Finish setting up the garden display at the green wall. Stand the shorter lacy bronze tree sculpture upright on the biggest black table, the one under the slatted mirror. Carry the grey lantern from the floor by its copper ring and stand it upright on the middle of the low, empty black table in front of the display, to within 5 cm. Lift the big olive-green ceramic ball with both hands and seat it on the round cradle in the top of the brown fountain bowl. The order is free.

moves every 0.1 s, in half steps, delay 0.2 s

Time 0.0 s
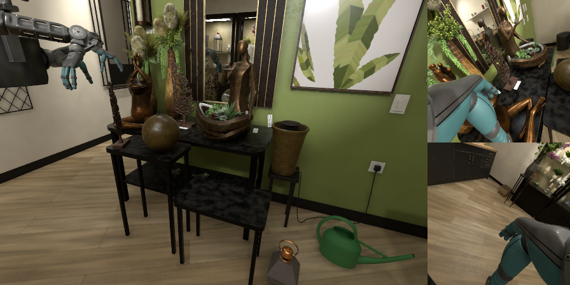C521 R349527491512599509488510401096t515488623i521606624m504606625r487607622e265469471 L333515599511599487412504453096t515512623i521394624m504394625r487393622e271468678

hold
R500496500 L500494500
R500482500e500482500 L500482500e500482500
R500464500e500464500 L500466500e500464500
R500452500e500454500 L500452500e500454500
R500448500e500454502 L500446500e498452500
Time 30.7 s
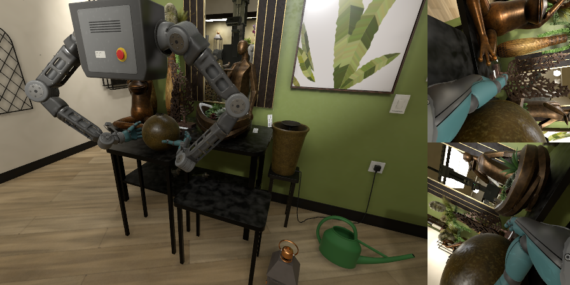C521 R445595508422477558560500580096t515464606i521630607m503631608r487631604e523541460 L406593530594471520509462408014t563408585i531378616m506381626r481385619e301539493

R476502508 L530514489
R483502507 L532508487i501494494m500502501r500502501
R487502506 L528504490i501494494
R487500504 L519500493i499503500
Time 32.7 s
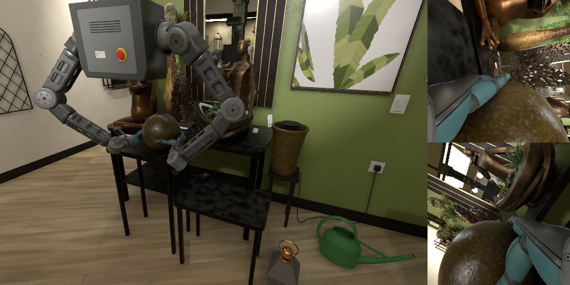C521 R437593510423479560561500579096t513464606i521634603m503635604r486633603e521544461 L418594526594472522510461408024t569411585i530376613m504368620r479375614e308543488

R477446506 L516448486t498503505i499510505m501507504r503510505
R479450507 L517454484t498503504i499511505m501508504r503512506
R480460509 L517464484i498511505r504513507
R480474513 L518474487t499503503m501509505r504515508
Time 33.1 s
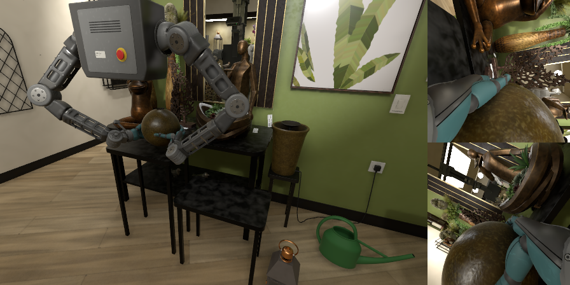C521 R437584509423479560561501579096t514463606i522634603m503638603r487635601e525540459 L417585526594473522510462408025t569413588i531378614m505369620r478374613e304540486

R481484515 L518484487t499502502m501509505r504516508
L518490487500504498500i498510505m500510505r504517509
Li497510505r504518509
Lt500502502m500511505r504519509
Lt500501502r504520509 B500497500
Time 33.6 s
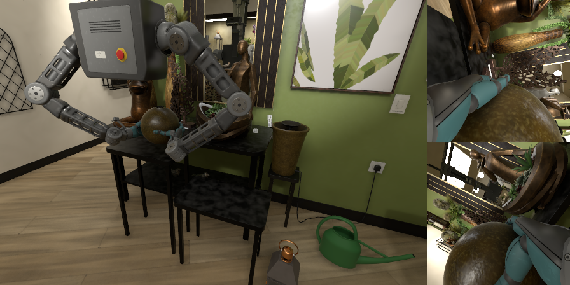C521 R437582509422479560561500579096t515463606i522634604m503638603r487635601e526539458 L417583526594473523511462408023t567413587i532380615m506370621r479375614e304539486

Lr504521509 B500491500
Lm499510505r505522509 B500484501
Li496510504m499511505r505523510 B500477502
Lt499500501r505523510 B500470502
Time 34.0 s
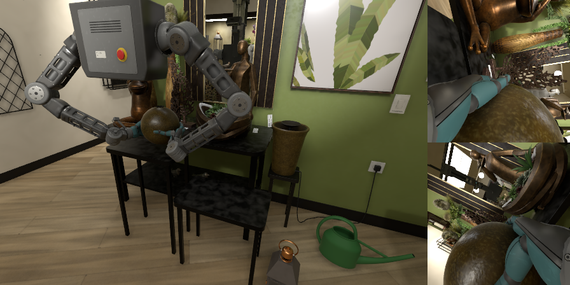C521 R438582508422479559561500579096t515463606i522634604m503638603r487635601e529539457 L419583525594473523512462408023t569413588i532380615m506371621r479375614e307539484

Lr505524510 B500464502
Lm500511505r506525510 B500459502
Lr506526510 B500453503
Lt498499501r506527510 B500448503
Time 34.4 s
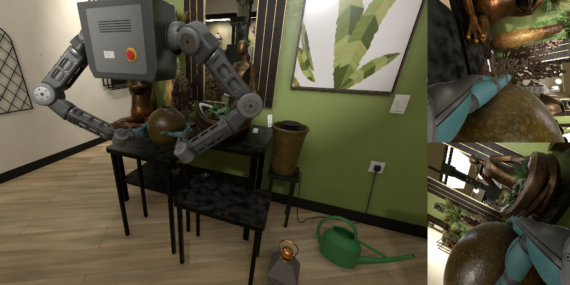C521 R451582503422479559560500580096t515463606i523634604m503638603r487635601e543539453 L431584520593474524513462408023t570414587i531381615m505371622r479376615e320539478

Lm500511506 B500443504
Lt498500501i496509505m500512506r507528510 B499439504
Lr507529510 B499435504
Lr507529510 B499433504
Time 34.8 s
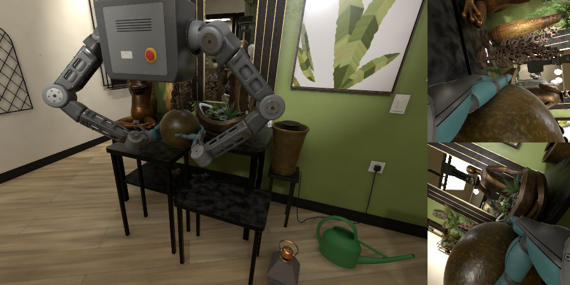C521 R475582494421479558559500580096t515463606i523634604m503638603r487635601e565539445 L455584511593474525514462408023t571414587i531381615m505371622r479377615e343539468

Lt496499500r507530510 B499430504
Lt497498500 B498428504
Lt497499500i496508503r507530510 B498426505
Lt498499500m500511504r507531510 B498426505
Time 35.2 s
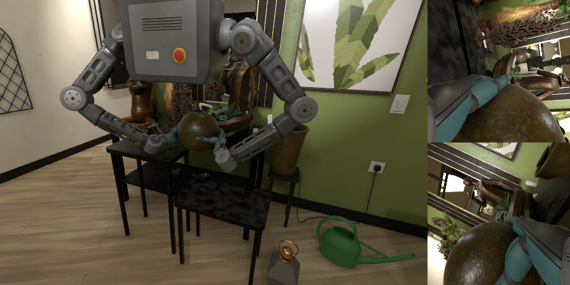C521 R498582485421479557559500581096t516463606i523634604m503638603r487635601e593539436 L478584502593474526515463409021t568413587i531381616m506372623r480378615e370539456

B498425505
Lt498499500i496507503r507531510 B497426504
Lt498499500m499510504r507532510 B497427504
B497429504
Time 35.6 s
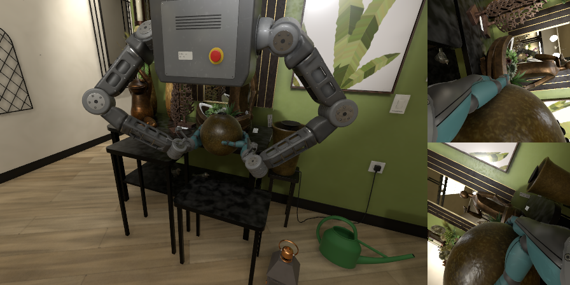C521 R528582473420479556558500582096t516463606i523634604m504638603r488635601e623539426 L508584490593474527517463409019t567412586i531382616m506373622r480378616e400539443

Lt498499500i496506503r508533510 B497431505
Lt499500501 B497434504
Lt500500501 B497438504
Li496506503m499509505 B496442503
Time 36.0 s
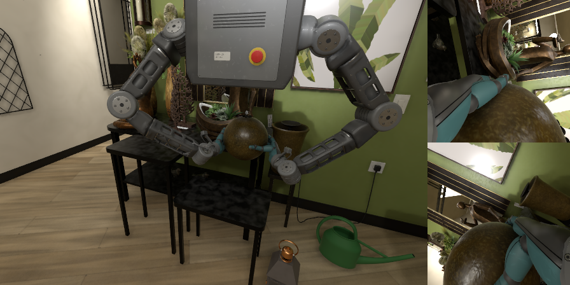C521 R559582461419479555556500583096t516463606i523634604m504638603r488635601e651539416 L538584478592474529518463409019t567411586i531381616m506373622r480378616e428539430

B496446503
Lt499500501i496506503 B497451503
B498456503
Lm499510504 B498462503
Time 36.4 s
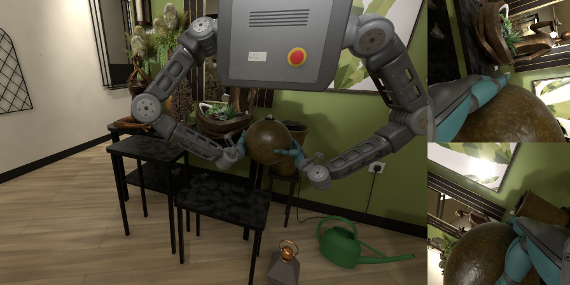C521 R578582453419479554556500583096t516463606i523634604m504638603r488635601e673539409 L557584470592474530519462409020t569412586i530381616m506372623r480378615e449539421

Li496506503 B498468502
Lt498500501 B498475501
Li497505502m499509504 B498481501
Lt498500502 B499488501
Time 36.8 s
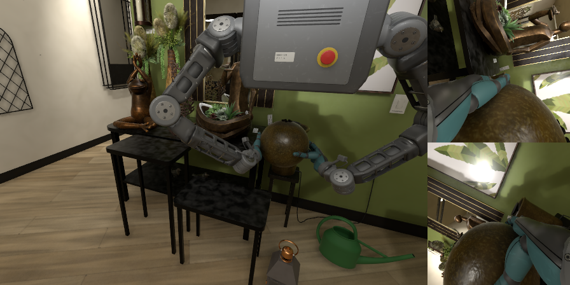C521 R592582448418479554555500583096t516463606i523634604m504638603r488635601e686539404 L572584464592474530519463409021t569412586i530381616m506373622r480378615e463539415

B500494501
hold
hold
hold
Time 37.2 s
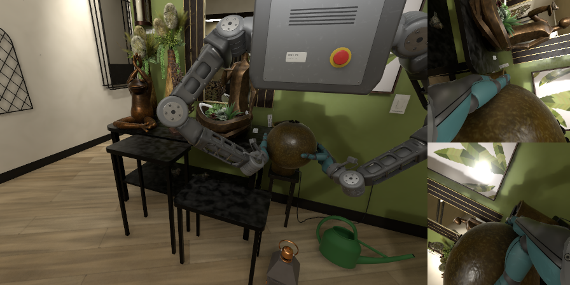C521 R596582447418479554555500584096t516463606i523634604m504638603r488635601e689539403 L576584463592474530519462409021t570413587i530381616m506373622r480378615e466539413

Li498505503
hold
Lr508534510
Lt496499501m499508504
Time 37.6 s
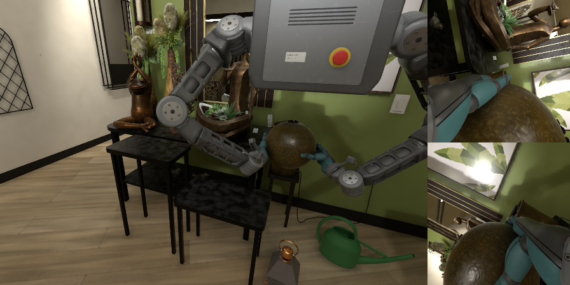C521 R596582447418479554555500584096t516463606i523634604m504638603r488635601e689539403 L575584463592474530519462409022t570413587i530381616m506373622r480378615e465539414

Li498505502
Lt496498500
Lr508534510
R483490519 L522486491i498504502
R489488531 L528484502
R497486546 L534480518501506494500
R502482561504498503500 L541476533503506494500t498500501m498508504
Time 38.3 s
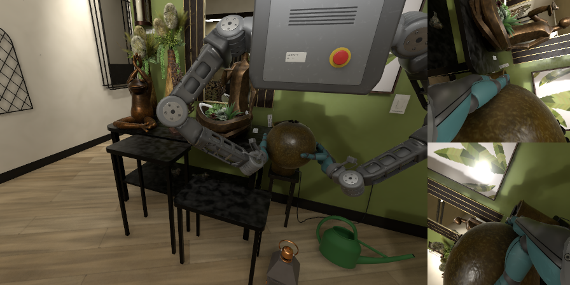C521 R596581448418479554555500584096t516463606i523634604m504638603r488635601e690538404 L576584464592474530519462409021t568412586i530381616m506372622r480378615e466539414

R509478572506498501500 L547474546
R513476585 L552472557503508494500
R518474592504498503500e514482539 L557472564m498508503
R519474596504498503500 L558470570503508494500i499504502
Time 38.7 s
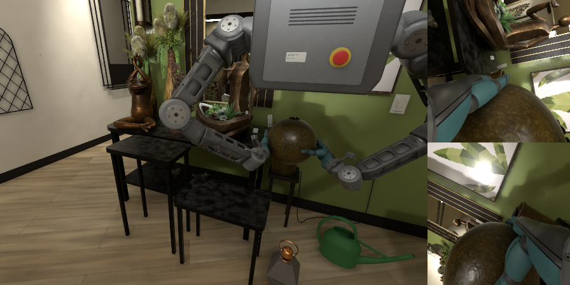C521 R601580457418479553555498584096t516463606i523634604m504638603r488635601e693535406 L580581473592473530519464409020t568412586i530381616m506372623r480378616e469543417

R519472596506498501500 L558468570503506494500
R519472596 L558468570503506494500
R519472596 L556468568503508494500t498499502
R519470598504498503500e506486539 L556468570503508494500
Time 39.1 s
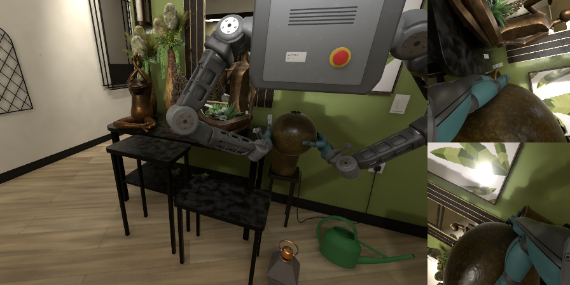C521 R608576474418478553555496583096t516463606i523634604m504638603r488635601e696530412 L588577490591472529518466408020t568412586i531381616m506373622r481378616e476549422

R517468598e503486543 L555468572503506494500t498500502
R515468598504498501500 L555466572t498500502m498507504
R515468596 L554464569i499503502
R513466597 L552464569t498500501
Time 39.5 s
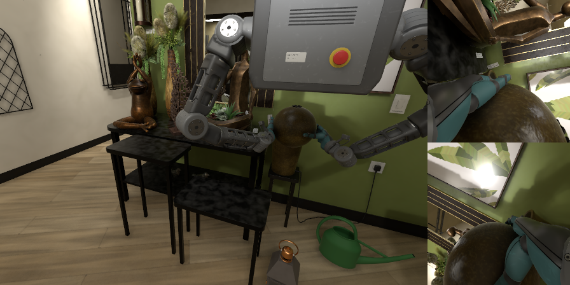C521 R616572493418478553555494583096t516463606i523634604m504638603r488635601e698526418 L596572509591470528517467407021t570413587i530381616m505373622r480378616e484554429

R513464597 L551464571t497499501
R510462599e495490546 L551462571t497498500
R510464599e492490549 L549462571
R508464599e490492547 L549464573501506496500t498500501
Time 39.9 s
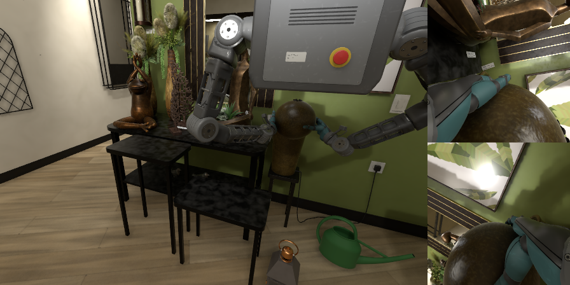C521 R622567508418478553555494583096t516463606i523634604m504638603r487635601e699523423 L601568524591470528517467407021t569413587i530381616m505373623r480378616e494558436

R509466597e488494547 L549464573t498500501i499503501
R510468599e486494548 L549466573m499507503
R510470599499498504500e482494550 L549468573498506498500t498499501
R510472601e480494551 L549470575m499506502
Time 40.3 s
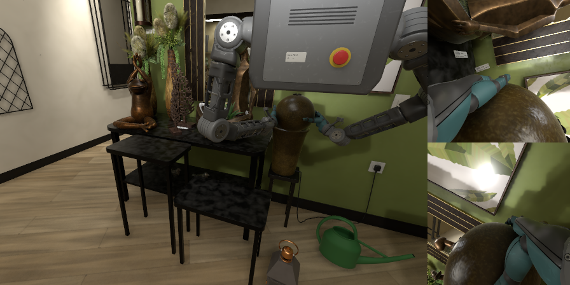C521 R627563525418478553555494583096t516463606i523634604m504638603r487635601e698521431 L606563541591470528517468407021t569412587i531381616m505373623r480379616e504561445

R510476599497498504500e475496555 L551472575498506498500
R510478601e473496554 L551476575496506497500t495498500
R509478597497500504500e471496556 L549476573496506497500t494497499
R508480590 L546478566m499505503
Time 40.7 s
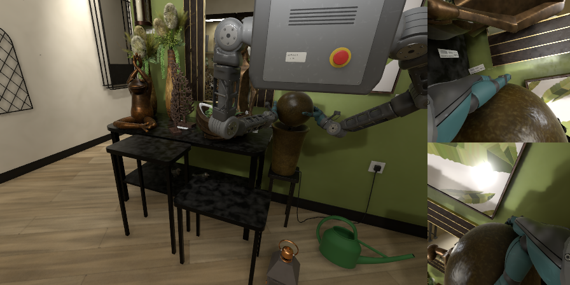C521 R633560543418478553555496584096t516463606i523633604m504637603r487635601e695520440 L612561559592471528517466408021t570413587i530381616m505373622r480379616e515560457

R503484582498500502500 L543480558498506498500t499501501
R501492571497498504500 L541488547496506497500t499501501i499502501
R499496557497500504500 L539492533496506497500
R495498544498500502500 L535492520m499504502
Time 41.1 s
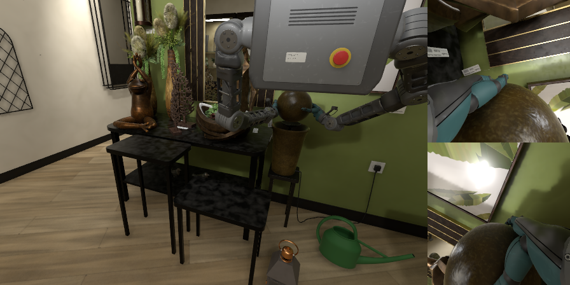C521 R638559559418478553555498584096t516463606i523633605m503637603r487635601e690519448 L617560575592472529517464409018t566410586i531381616m505373623r481379616e519555472

R489496533 L529490509t500501501
L526486500
R483490518 Lt501501502m499504501r506532509
L524482490i499501501m499503501r506532509
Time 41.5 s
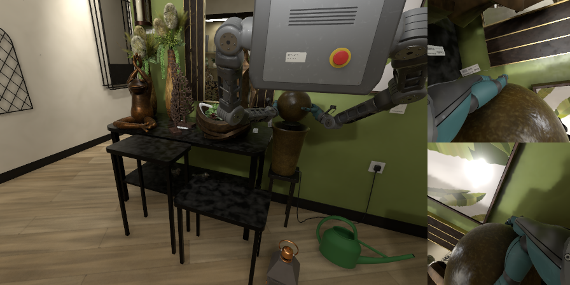C521 R640560565418479554555500584096t516463606i522633605m503637603r487635601e687520451 L619562580592473529517462409018t565410585i531381616m505373623r481380617e520552479

Lt501501502
Lt502503502
R484492514 L526482492t502503502
R489502516 L532492493501506496500t502503502m499502501
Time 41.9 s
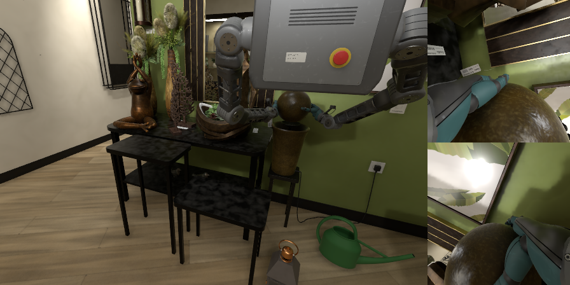C521 R640561565418479554555500584096t516463606i522633605m503637604r487635601e687520451 L619563580592473529517462409020t568411586i530380616m505373622r481380617e520552479

R493512517 L534500493
R491514519 L533504495r506532509
R489510516 L529502495t500501501
R485508516 L528500492m500502501
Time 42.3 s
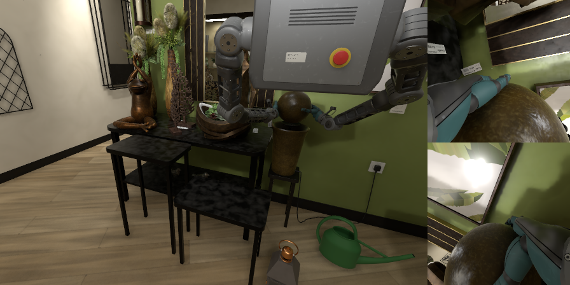C521 R642564566418479554555500584096t517463606i522633605m503637604r487634601e684521453 L621566581592474529517462409022t570413587i530380616m505373622r481380617e520550483

R483506516 L526496492i499502500
R484506514 L524496490m500501501
R482506513 L524496490t500501501r505532509
R482506513 L524496490t499500501
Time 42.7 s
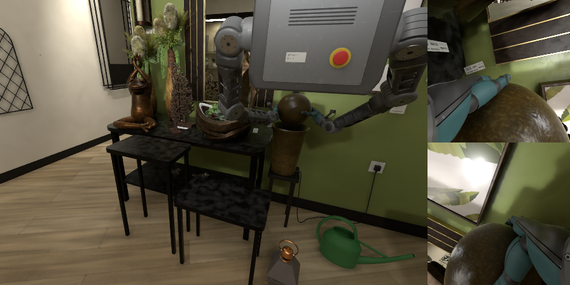C521 R642567566418479554555500584096t517463606i522633605m503637604r487634601e682523454 L621569581592474529517461409021t569413587i530381616m505373622r481380617e521548486

R482508511 L522498489i500501501
L522498487
R480504509 Lt496498500i500500501m500499499r502530508
Lt496497500r501529508
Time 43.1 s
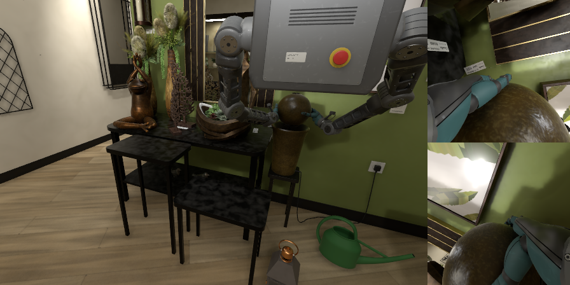C521 R642569566418478553555499584096t520463606i524633605m505637604r489634602e680524454 L621571582592474529518463409022t571414587i530381616m505374623r485382618e521547487

Lt495497500i500499500r500528508
R483502507 L519492485
R489502506497498504500 L512492486
R497502504e494496509 L506494489t496498501r499527508
R502502502 L501494492
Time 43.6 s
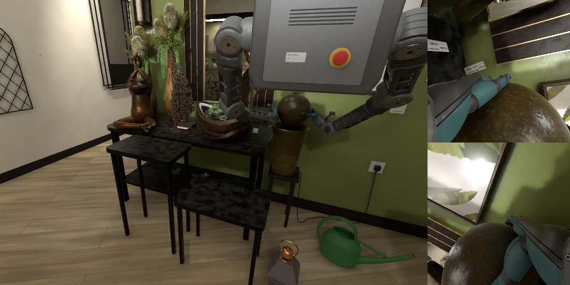C521 R642569566418479554555499583096t520463606i524632605m505636604r489634602e680524454 L621571582592474529518463409021t569412586i530380616m505373622r485382618e521547487

R506502501 L499492494t499500500r498525507
R512502500t496506504m500496502r500499501 L497492495497506493500t502501500r498523506
R519500497t499503503i500499501m500499501 L495492493497504493500i502486490m501484490r495503501
R521498493t501500500i501502499m500502499r500501499 L491490492499498496500t503501500i504476481m501474479r493485492
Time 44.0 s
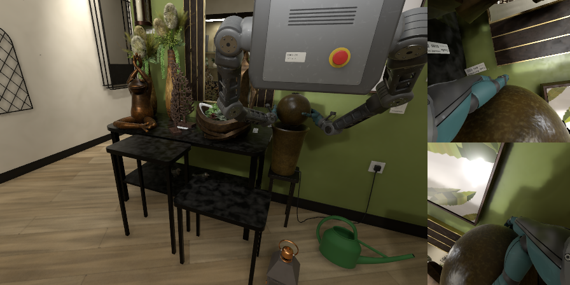C521 R644569566418478553554500584096t517464607i522628608m504630608r488630605e680524455 L618571582592473528516462409020t566411587i530380616m505373622r482386620e518547487

R528498490t502498498i501503498m500503498 L487490490499492496500i503477480m500475479r494480488
R532498489t501497498m500502499 L477492490498488498500i502486485m500484484r496478484
R530496489t499499499i499501499m500500501 L471494481500488500500r500479481
R526496488t498500500m500499501r500500501 L470494463500492500500r502484485
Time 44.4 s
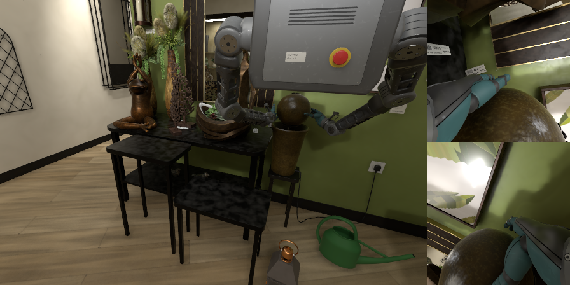C521 R649569565418478553554500584096t518464607i522629607m504632607r488631604e682523453 L616569581591471531519461410045t569412587i534357597m506347602r475371612e517550482

R524496479t498500500m500498501 L471492443r502490490
R514496464t498500500 L470490424
R500494447e543482462 L467490416
R485492427e548480451 L468490412e464520409
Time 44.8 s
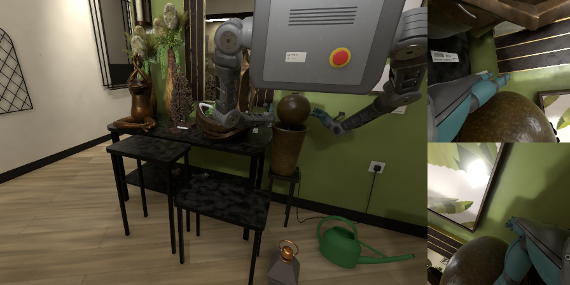C521 R654568562418478553554500584096t516464606i521630607m504631608r488631604e687521449 L610568572589472535523462411048t569412587i534355595m506343597r476352594e512558465

R477490415 L470490410e444506432
R474494411 L469490404500502498500e431498440
R468500410 L464492399e429494436
R465504403 L458492398500502498500i500499498
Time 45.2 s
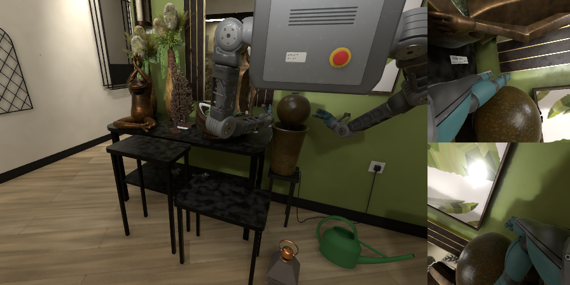C521 R651566546418478554555500584096t515464607i521630607m504631608r488631605e697518438 L603566553589472535523462411048t569412587i534355595m506343597r477353594e503560448

R466512397500498498500 L451490401
R468522398499498494500 L442488410500498500500
R475534405498496488500 L432488416500496500500
R487550417496496477500e511494467 L426488419500494498500
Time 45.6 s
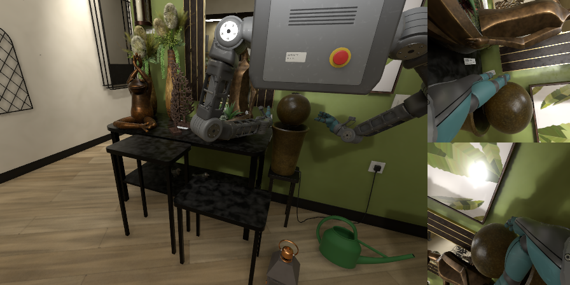C521 R644569522418480554555500584096t515464607i521630607m504631608r488631605e702517425 L592564529589472535523461411048t569412587i534356596m506343597r477353594e488556433

R497560431493494468500 L424488421500494498500
R505564442492494464500 L423488423500494498500
R508566449492494464500 L423490423502492498500
R510566451492494464500 L424490421502492498500
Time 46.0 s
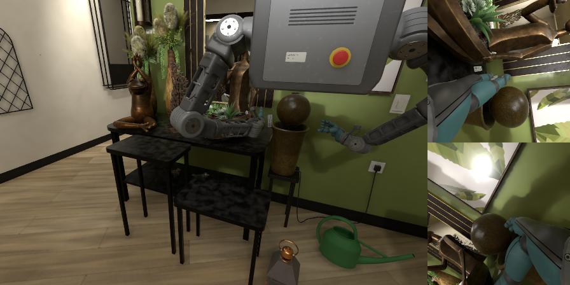C521 R642581506414500551551492586096t515464607i521630607m504631608r488631605e705516418 L576562512587472539527461412048t569412587i534357597m506343597r477353594e470545423

R510566453492496462500 L426490421500494498500
R510566453492496462500 L425490423500494498500
R508566453492496462500e502500490 L423490423500492500500
R508566453492494462500 L423490423500492500500
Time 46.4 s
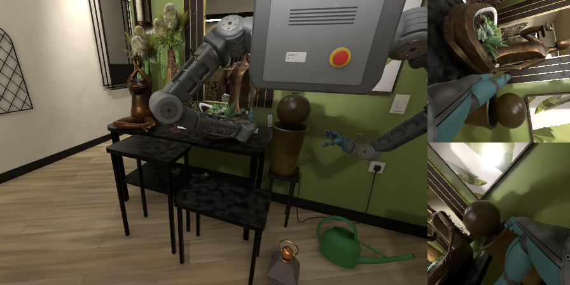C521 R644595497416523548546485588096t515464607i521630607m504631608r488631605e705516414 L561560497586471543531461413048t569412587i534357597m506343597r477353594e454530418

R507566455490494462500 L424490421500492498500e448426522
R508566453490496462500 L424490421500492498500e449434555
R507564455492496462500 L423490423502492498500e456446574
R506566452492496464500 L421492423502492500500e467454570
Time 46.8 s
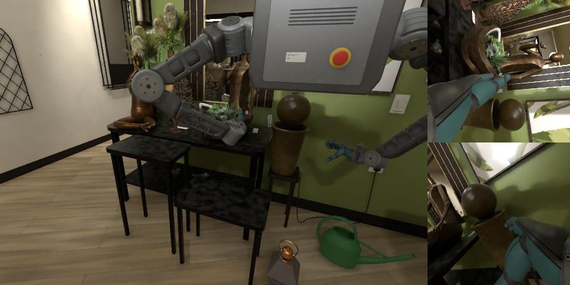C521 R646612486426552542536478591096t515464607i521630607m504631608r488631605e705517412 L543558478583472549536461416048t569412587i534357597m506343597r477353594e443513422

R506566452492496464500 L423492423500494500500e478464561
R506568452492496462500 L427492425500494498500e488478551
R505566454490494462500 L436494435500494498500e494488539
R505566454490494462500 L453496454502494500500e498496524
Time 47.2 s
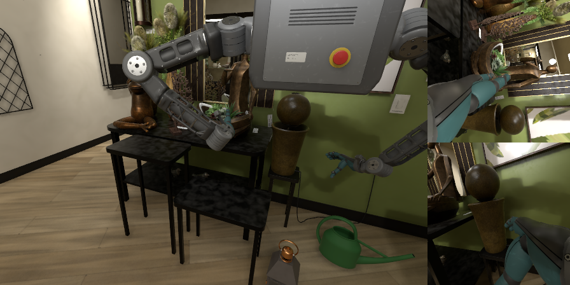C521 R648625476439570538529475593096t515464607i521630607m504631608r488631605e703521410 L529556464580472552540461417048t569412587i534357597m506343597r477353594e437505436

R506568452492496462500 L470498471e500500514
R506568452492496462500 L486500486
R506568452492496462500
R505568454492494462500
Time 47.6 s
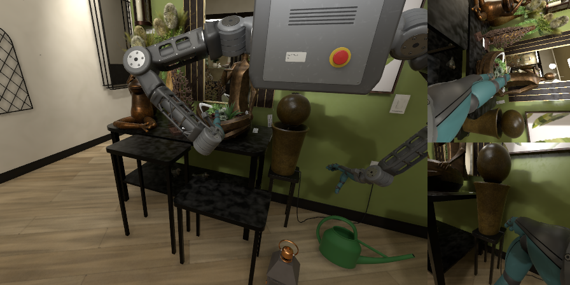C521 R650640466459586531519475595096t515464607i521630607m504631608r488631605e700527408 L520555455579472555543461418048t569412587i534357597m506343597r477353594e437504440

R504570452490494462500
R504568452490496462500e465540502
R503562458492496464500
R503550468495496471500
